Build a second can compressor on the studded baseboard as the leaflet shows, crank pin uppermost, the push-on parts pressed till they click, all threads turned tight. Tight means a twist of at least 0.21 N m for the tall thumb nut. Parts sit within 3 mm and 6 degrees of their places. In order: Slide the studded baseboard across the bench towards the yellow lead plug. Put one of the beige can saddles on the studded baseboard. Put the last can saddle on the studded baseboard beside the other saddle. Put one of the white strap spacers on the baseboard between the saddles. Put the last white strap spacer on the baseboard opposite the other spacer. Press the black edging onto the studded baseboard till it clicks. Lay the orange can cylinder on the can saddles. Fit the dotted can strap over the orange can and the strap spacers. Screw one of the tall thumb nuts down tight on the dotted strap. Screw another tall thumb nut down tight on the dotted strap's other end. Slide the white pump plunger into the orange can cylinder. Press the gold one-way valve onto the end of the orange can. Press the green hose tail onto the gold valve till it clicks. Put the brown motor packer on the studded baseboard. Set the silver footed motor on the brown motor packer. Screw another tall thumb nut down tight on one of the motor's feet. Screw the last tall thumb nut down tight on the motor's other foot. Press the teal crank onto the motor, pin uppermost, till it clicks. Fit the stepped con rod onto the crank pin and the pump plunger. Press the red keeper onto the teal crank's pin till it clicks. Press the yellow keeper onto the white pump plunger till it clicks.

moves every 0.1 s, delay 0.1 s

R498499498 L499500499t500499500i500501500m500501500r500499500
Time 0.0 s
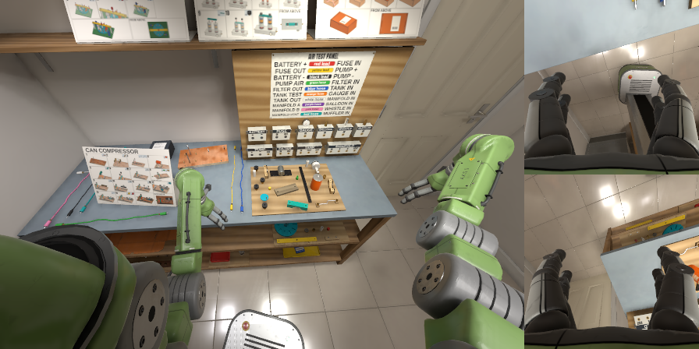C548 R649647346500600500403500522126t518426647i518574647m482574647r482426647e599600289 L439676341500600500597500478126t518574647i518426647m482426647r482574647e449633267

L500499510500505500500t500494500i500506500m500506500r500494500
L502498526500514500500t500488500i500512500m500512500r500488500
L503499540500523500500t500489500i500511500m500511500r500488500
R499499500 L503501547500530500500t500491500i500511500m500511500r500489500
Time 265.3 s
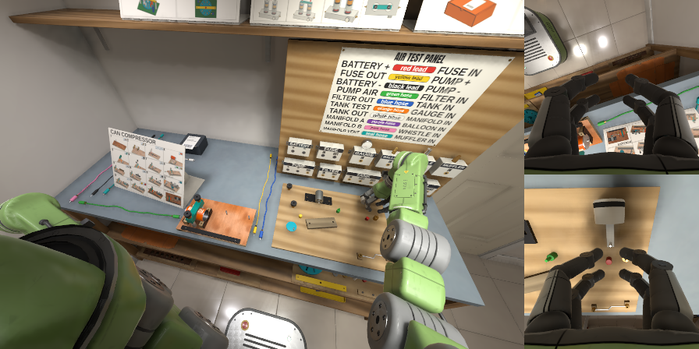C548 R616670354500600500598500480023t519481646i518519647m482519647r482481647e579604286 L363653303490599506416488552037t518527646i518473647m482474646r482526646e431620264

R501508506
R502516513500499500500
R502522512
R501522507
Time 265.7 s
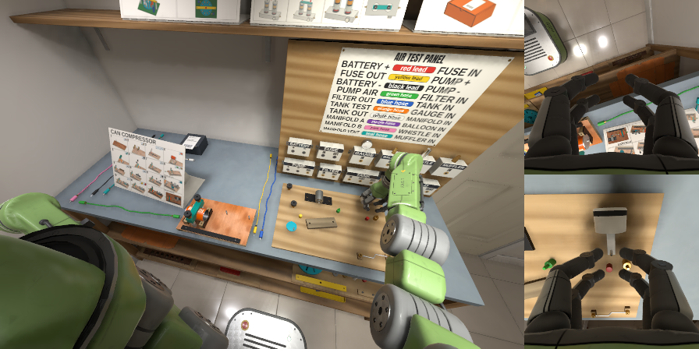C548 R616674358500600499598500481022t519481646i518519647m482519647r482481647e580604290 L363653303490599506416488552037t518527646i518473647m482474646r482526646e431621264

R500519502
R500513500
R500506499
hold
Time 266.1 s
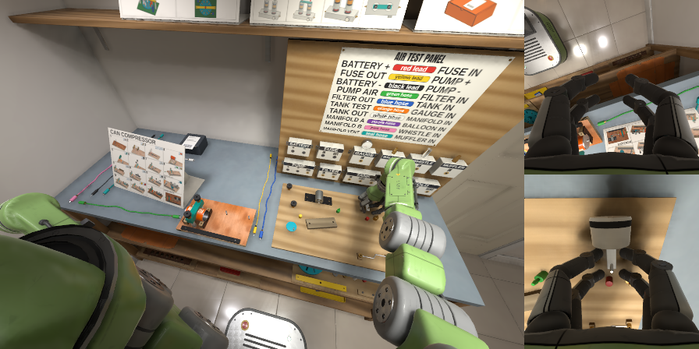C548 R616682359500600499598500481022t519481646i518519647m482519647r482481647e581605292 L363653303490599506416488552037t518527646i518473647m482474646r482526646e431620263

hold
hold
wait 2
R500499497
hold
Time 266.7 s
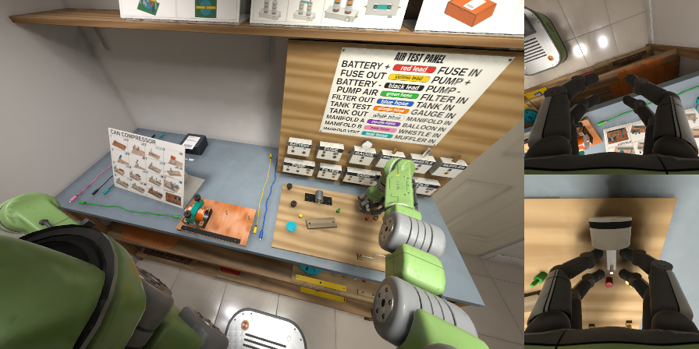C548 R616682359500600500598500481022t519481646i518519647m482519647r482481647e581606292 L363653303490599506416488552037t518527646i518473647m482474646r482526646e431620263

hold
R500498499
hold
Rt500503500i500496500m500497500r500503500
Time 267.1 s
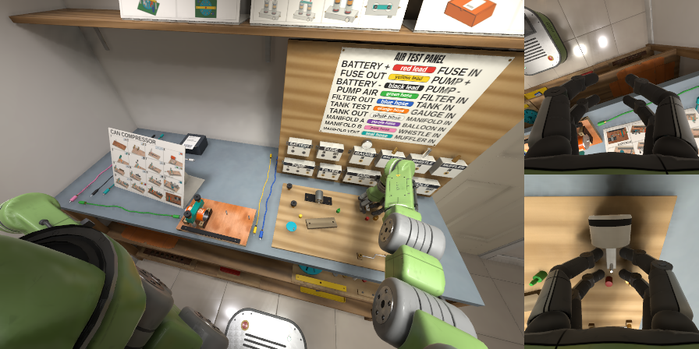C548 R616682359500600500598500481022t519481646i518519647m482519647r482481647e581606292 L363653303490599506416488552037t518527646i518473647m482474646r482526646e431620263

Rt500505500i500494500m500495500r500505500
Ri500494499m500495500r500505500
Rt500505500i500494499m500495500r500505500
Rt500505500i500494500m500495500r500505500
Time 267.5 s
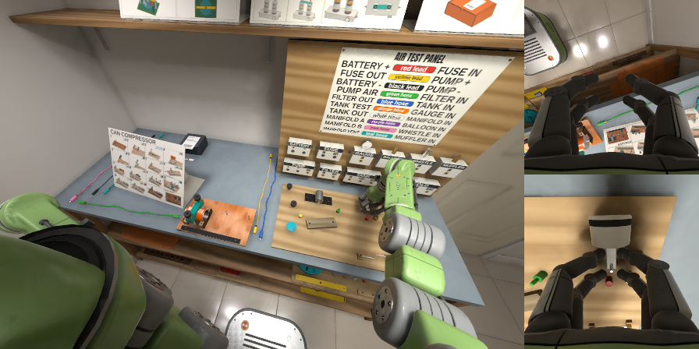C548 R616682359500600500598500481014t519485646i518514647m482515647r482485647e581606291 L363653303490599506416488552037t518527646i518473647m482474646r482526646e431620263

Rt499500500i500499500m500495500r500505500
Rt500499500m500495500r500505500
Rm500494500r500506500
Rm500495500r500506500
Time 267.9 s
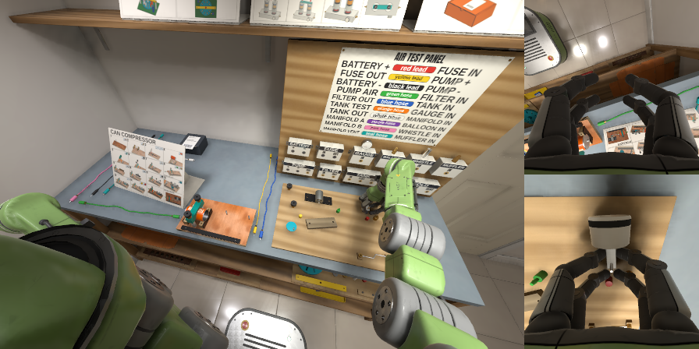C548 R616682359500600500598500481013t518485647i518514647m482509647r482490647e581606292 L363653303490599506416488552037t518527646i518473647m482474646r482526646e431620263

Rt500506498i500492497m500495497r500505497
Rt500510496i500486495m500490494r500510494
Rt500513494i500482492m500485491r500515491
hold
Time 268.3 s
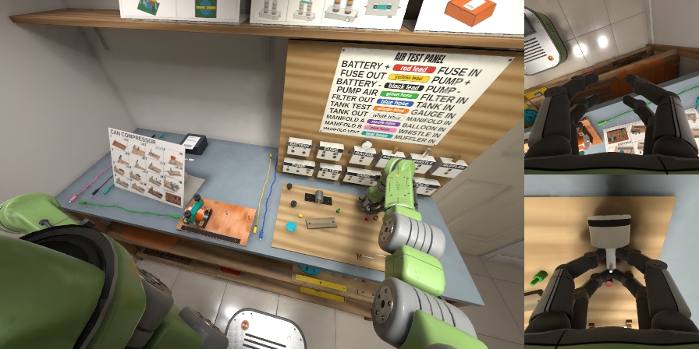C548 R616682359500600500598500481010t519487647i518512647m482506646r482494646e581606291 L363653303490599506416488552037t518527646i518473647m482474646r482526646e431620263

Rt500512495
Ri500482492m500486493
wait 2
R493487498501498500500
R484476497502496500500
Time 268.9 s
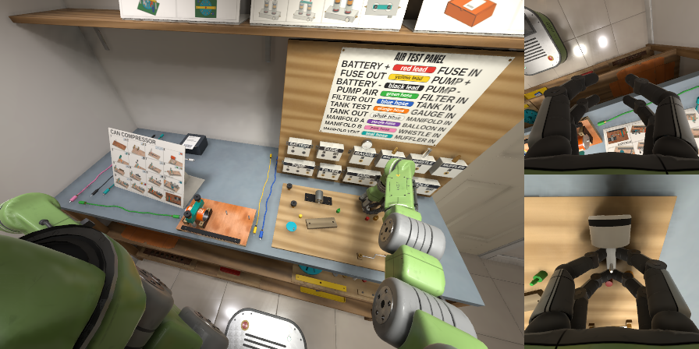C548 R616682359500600500598500481009t519487646i518512647m482505645r482495645e581606292 L363653303490599506416488552037t518527646i518473647m482474646r482526646e431620263

R467476495504493499500
R451482493505490499500
R441487491505487498500
R439490492506486498500
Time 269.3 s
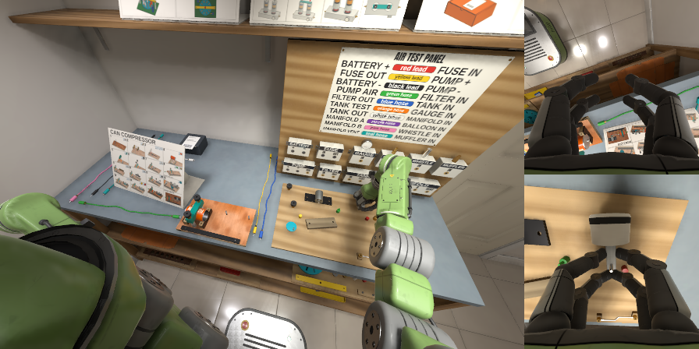C548 R604673358501600506600499490009t519487646i518512647m482505645r482495645e571610283 L363653303490599506416488552037t518527646i518473647m482474646r482526646e431620263

R438493492507485498500
R438495492507483497500
R438496492507482496500
R437496492507482495500
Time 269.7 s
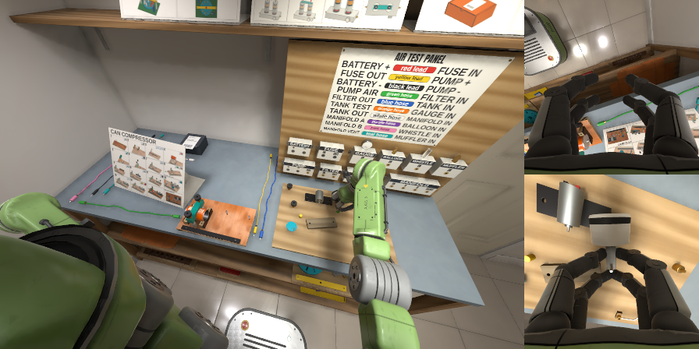C548 R579670355504599516599494512009t519487646i518512647m482505645r482495645e558618270 L364653303490599506416488552037t518527646i518473647m482474646r482526646e432621264

R438496491508482495500
R438497491508481494500
R438498491508481493500
R438499492508481492500
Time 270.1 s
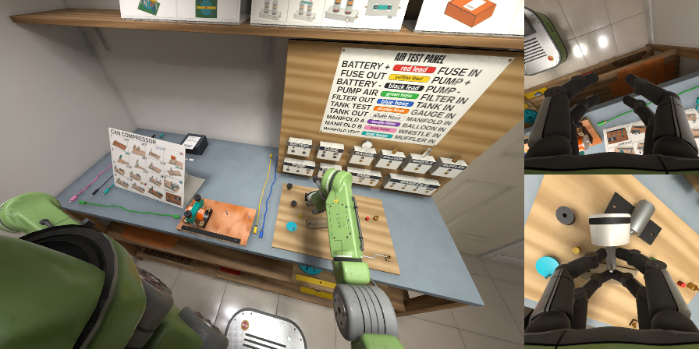C548 R553668352507595529591483537009t519487646i518512647m482505645r482495645e548623258 L364653303490599506416488552037t518527646i518473647m482474646r482526646e432621264

R439499492508481492500
R439499492508482492500
R439500491508482491500
R440500491508483490500 L501499499
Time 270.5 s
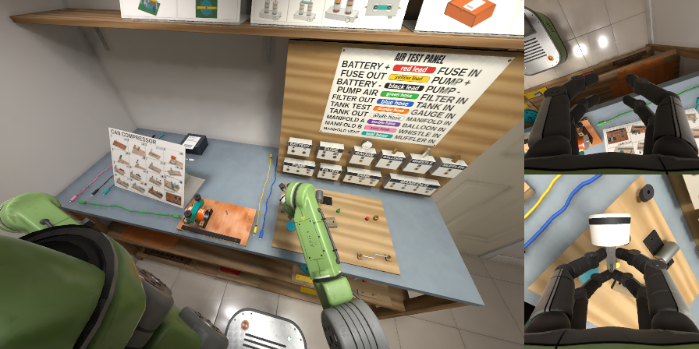C548 R526668350509590542575466556009t519487646i518512647m482505645r482495645e542626251 L364653304490599506416488552037t518527646i518473647m482474646r482526646e432621264

R440500492508484489500
R439500492507484489500
R439501492506485490500
R440501492506486490500
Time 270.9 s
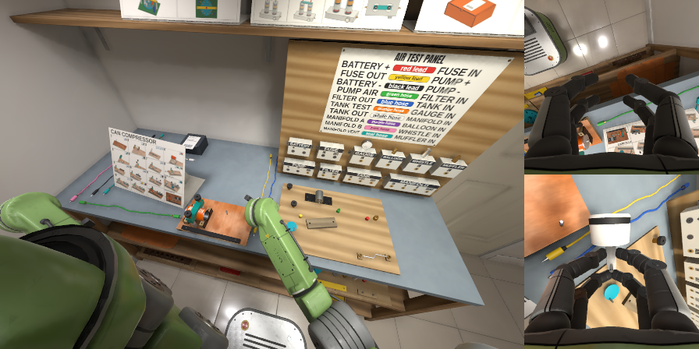C548 R500668347512583554553449567009t519487646i518512647m482505645r482495645e535627250 L364653304490599506416488552037t518527646i518473647m482474646r482526646e432621264

R439501492506486490500
R439502492506487490500
R441504492505489491500i501482492
R445507492504491492500i501482492
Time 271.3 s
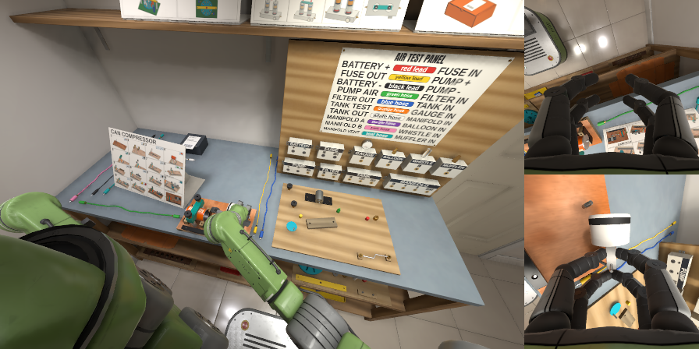C548 R474668344513576563530436571009t519487646i518512647m482505645r482495645e523626253 L364653304490599506416488552037t518527646i518473647m482474646r482526646e432621264

R458512494503493494500i501482492
R473515497502496497500i501482492
R488511499501498499500i501482492
R498504499i501482492
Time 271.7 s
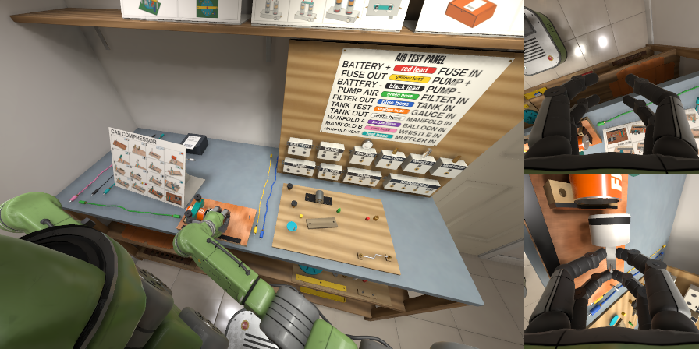C548 R456673342515572568517430570009t519487646i518512647m482505645r482495645e511623256 L364653304490599506416488552037t518527646i518473647m482474646r482526646e433621264

Ri501482492
Ri502482492
R501499500500500501500i502482492
Ri502482492
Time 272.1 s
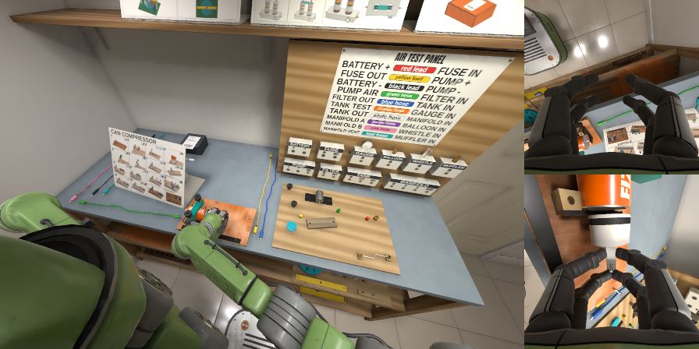C548 R455674342514571569516430570009t519487646i518512647m482505645r482495645e510624256 L364653304490599506416488552037t518527646i518473647m482474646r482526646e432621264

R500499498499502498500i502482492
R498499496497506495500i502482492
R496498495496509493500i502482492
R496497494496510492500i502482492
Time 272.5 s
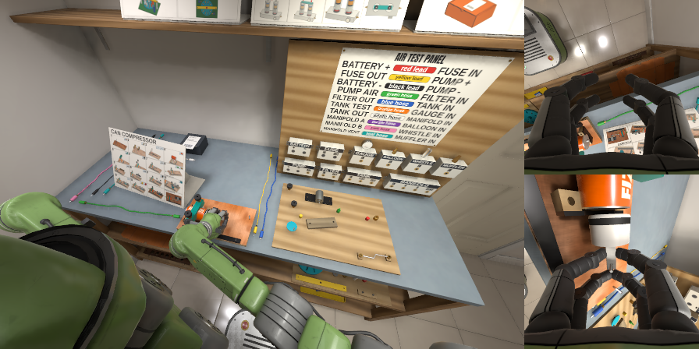C548 R455675342519572566517431570009t519487646i518512647m482505645r482495645e507622258 L364653304490599506416488552037t518527646i518473647m482474646r482526646e432621264

R496497495496508493500i502482492
R496498497i502482492
R497498499i502482492
R498499499500500500500i502482492
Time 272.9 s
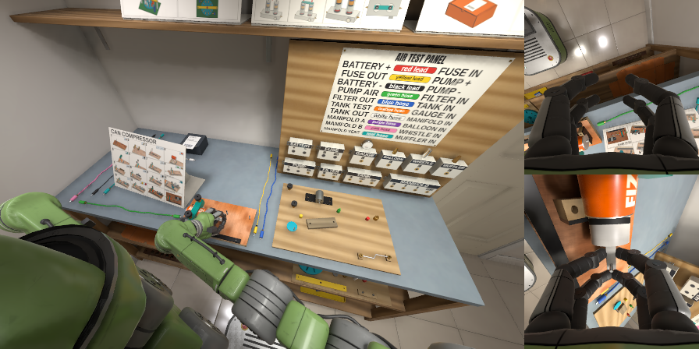C548 R453674340532573560518433572009t519487646i518512647m482505645r482495645e498614262 L364653304490599506416488552037t518527646i518473647m482474646r482526646e433621264

R498499500i502482492
R498500500501499502500i502482492
R498500501501497504500i502482492
R499502502501494506500i502482492
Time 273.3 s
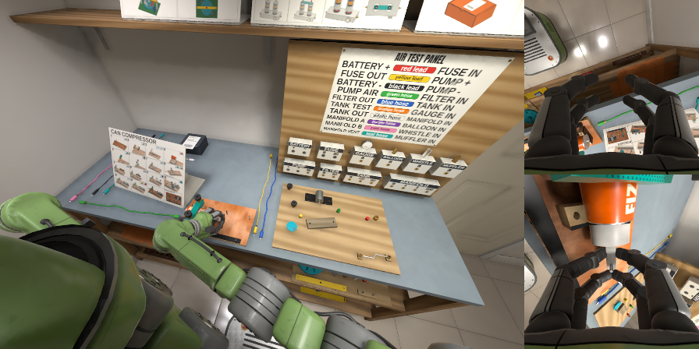C548 R452674341532573561518433572009t519487646i518512647m482505645r482495645e496614262 L364653304490599506416488552037t518527646i518473647m482474646r482526646e432621264

R500503503502493507500i502482492
R501503503502493508500i502482492
R500503503502493507500i502482492
R499503503502494506500i502482492
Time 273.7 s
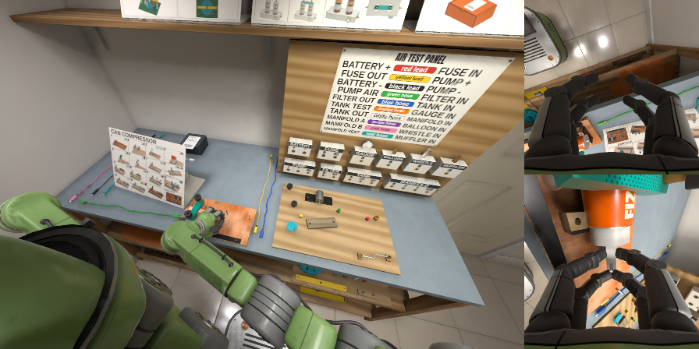C548 R451675342519574564518433572009t519487646i518512647m482505645r482495645e503619260 L364653304490599506416488552037t518527646i518473647m482474646r482526646e432620264

R499502502502496504500i502482492
Ri502482492
Ri502482492
Ri502482492
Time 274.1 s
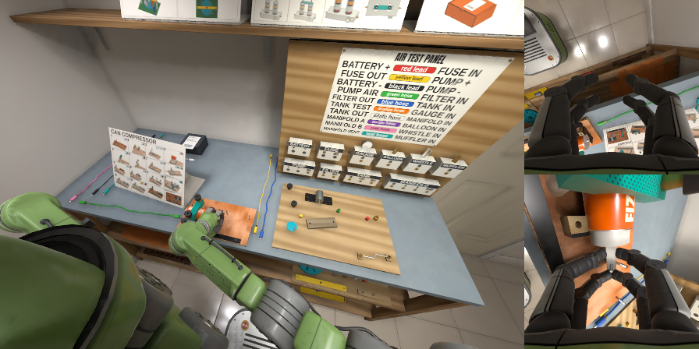C548 R450677344511574567518433572009t519487646i518512647m482505645r482495645e507622258 L364653304490599506416488552037t518527646i518473647m482474646r482526646e432620264

Ri502482492
Ri502482492
Ri502482492
Ri503482492
R502499498i503482492
Ri503482492
R501499499i503482492
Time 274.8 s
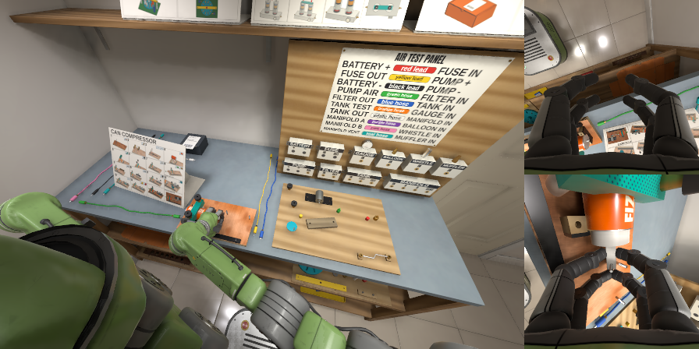C548 R450676344511574567518433572009t519487646i518512647m482505645r482495645e507622258 L364653304490599506416488552037t518527646i518473647m482474646r482526646e432620264

Ri503482492
R500499499i503482492
R497499500500500501500i503482492
R493499501i503482492
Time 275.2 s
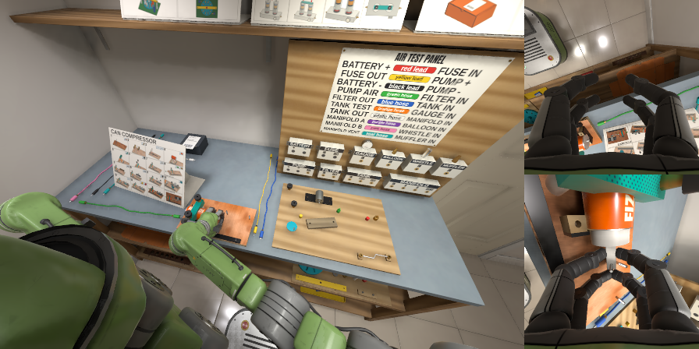C548 R450676344511574567518433572009t519487646i518512647m482505645r482495645e507622258 L364653304490599506416488552037t518527646i518473647m482474646r482526646e432620264

R492499502499499501500i503482492
R494500501i503482492
Ri503482492
Ri503482492
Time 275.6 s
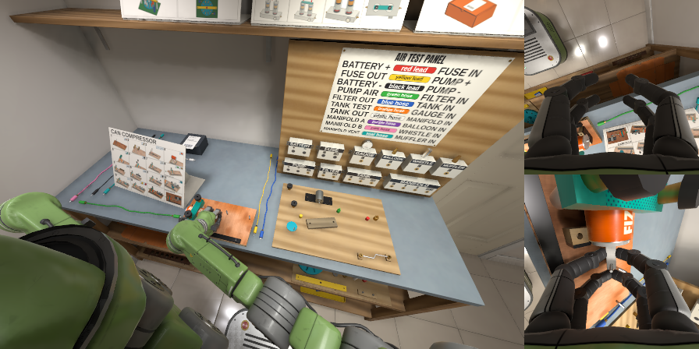C548 R447677345510574566518433572009t519487646i518512647m482505645r482495645e505621260 L364653304490599506416488552037t518527646i518473647m482474646r482526646e432621264

Ri503482492
Ri503482492
Rt500509496i502486494m500489495r500510495
R500499499500500501500t500503499i501495498m500496498r500504498
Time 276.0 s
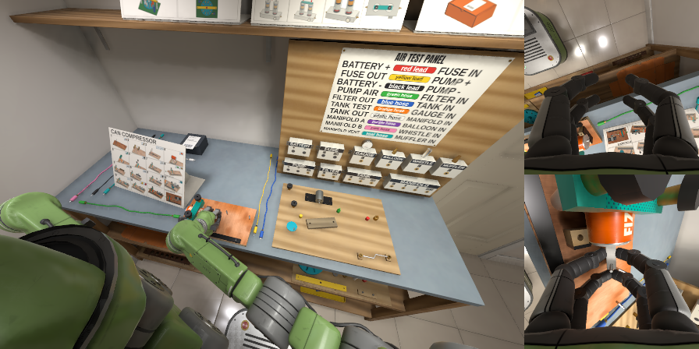C548 R447677345509575566518433573009t519487646i518512647m482505645r482494645e504621260 L364653304490599506416488552037t518527646i518473647m482474646r482526646e432620264

R501499499499500501500t500499500i500501500m500501500r500499500
R501499499498500501500t500499500i500501500r500499500
R501499499498500501500t500498500i500502500m500502500r500498500
R501499499498500502500t500498500i500502500m500502500r500498500
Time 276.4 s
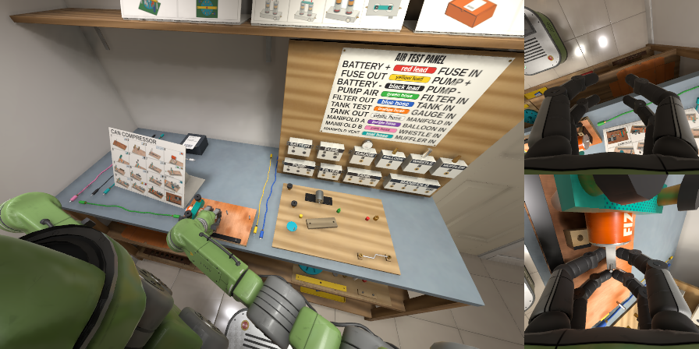C548 R447677345509576565518435574013t519485647i518514647m482507646r482492646e505621260 L364653304490599506416488552037t518527646i518473647m482474646r482526646e432620264

R501499499497499502500t500495500i500505500m500507500r500494500
R502499500493499504500t500497500i500504500m500509501r500491501
R502499501488498507500t500499500
R503498501483498509500m500505501
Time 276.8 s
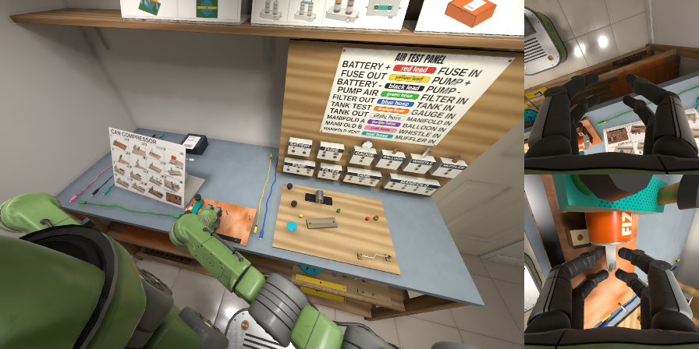C548 R447677345504581559521442579021t519481647i518518647m482514646r482486646e506620261 L364653304490599506416488552037t518527646i518473647m482474646r482526646e432621264

R504498501481497510500
R505498501480497512500r500499500
R504499501479497512500r500499500
R503499502479497512500
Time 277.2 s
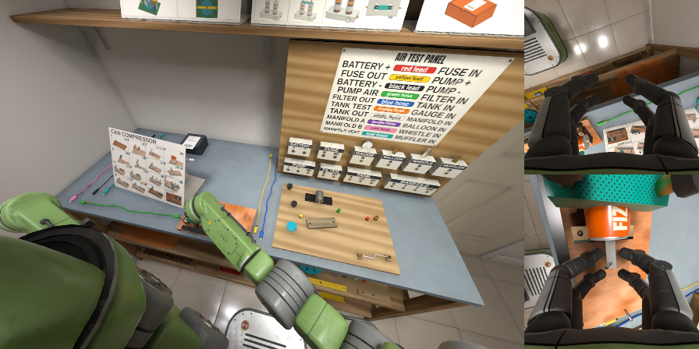C548 R448677345489593534524469592021t519482647i518518647m482517647r482483647e509617267 L364653304490599506416488552037t518527646i518473647m482474646r482526646e432620264

R502499502480497511500
R502499500487498507500
hold
hold
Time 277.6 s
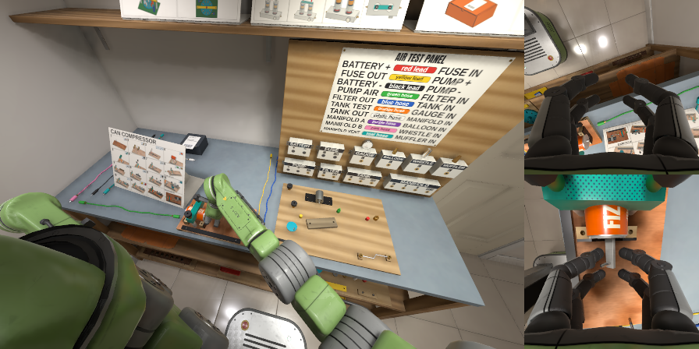C548 R448677345476596512523494597021t519482647i518518647m482517647r482482647e511612277 L364653303490599506416488552037t518527646i518473647m482474646r482526646e432620263

hold
R501499499t500505500i500494500m500495500r500505500
hold
Rt500505500i500494500m500494500r500505500
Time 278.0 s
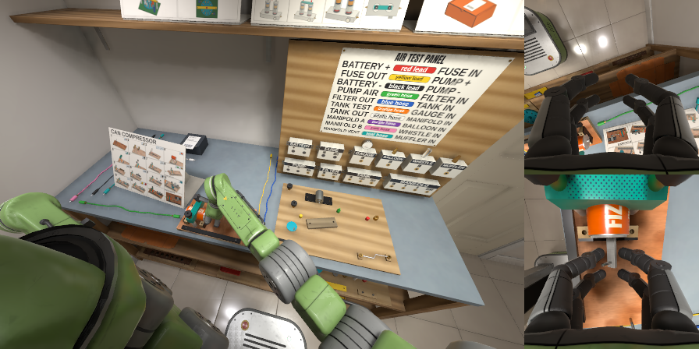C548 R448677345476596512523494597016t519484647i518516647m482515647r482484647e511612277 L364653303490599506416488552037t518527646i518473647m482474646r482526646e432621264

Rt500505500i500494500m500494500r500505500
Rt500501500i500499500m500494500r500505500
Ri500499499m500494500r500506500
Rt500500499m500495500r500506500
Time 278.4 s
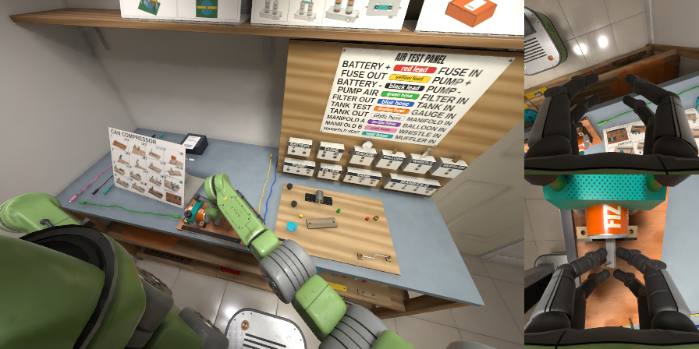C548 R448677345476596512523494597011t519486647i518514648m482509647r482490647e511612277 L364653303490599506416488552037t518527646i518473647m482474646r482526646e432620263

Rt500503499i500496498m500498499r500502499
Rt500510496i500486495m500489494r500510495
Rt500516493i500478490m500480489r500519489
Rt500519491i500473486m500476485r500524486
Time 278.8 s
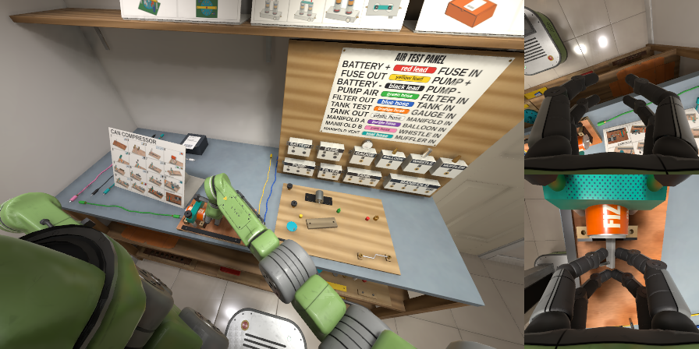C548 R448677345476596512523494597006t519489646i518511646m482505646r482494646e511612277 L364653303490599506416488552037t518527646i518473647m482474646r482526646e432620264

Ri500476487
Ri500478489m500477486
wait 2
R499499499
R498499499
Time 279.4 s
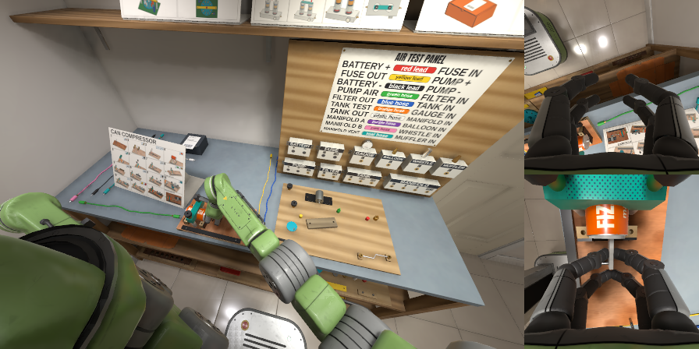C548 R448677345476596512523494597000t519491646i518508645m482504645r482494646e511612277 L364653303490599506416488552037t518527646i518473647m482474646r482526646e432620264

R497500499
R498500499
R497500499
R497500499
